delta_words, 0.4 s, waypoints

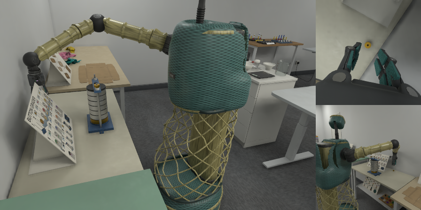R -682 566 1177, 1 100 0, -86 1 -51, 49. Base. Camera 698, 2 45 89, 100 -4 0

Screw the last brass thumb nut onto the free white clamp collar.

R right 1 down 109 away 3 tipaway 0 B500500500
